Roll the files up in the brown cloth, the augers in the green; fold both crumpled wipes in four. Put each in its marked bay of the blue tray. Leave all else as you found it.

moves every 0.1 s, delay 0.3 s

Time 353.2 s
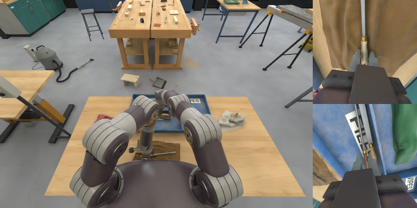C552 R507705383500600500517500599022e524606330 L485719310500600500490500401028e489592314 E500552

R500506498 L489477502500498500500
R500508498 L478477504500497500500
R500510498 L468478506500496500500
R499511499 L462479507500495500500
R500510499 L464482508500496500500
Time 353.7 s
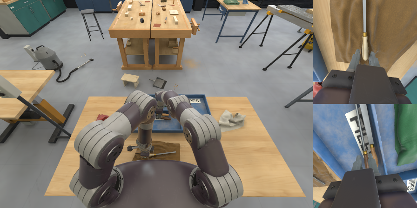C552 R507708382500600500517500599022e524608330 L483709310500600500491500400031e485582313 E500552

R500508499 L470486508500497501500
R500506499 L477491507
R500508499 L482495507
R501510499 L484496508
R501513498 L484496508
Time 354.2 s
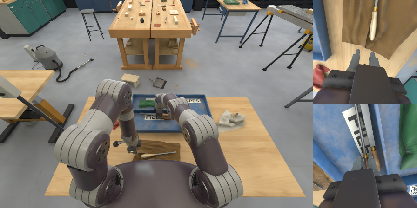C552 R507713382500600500517500599022e524612330 L465699315501600500498500400031e466572316 E500552

R500514498 L487497507
R500515498 L491499506
L495500504
hold
L500500503500500500500
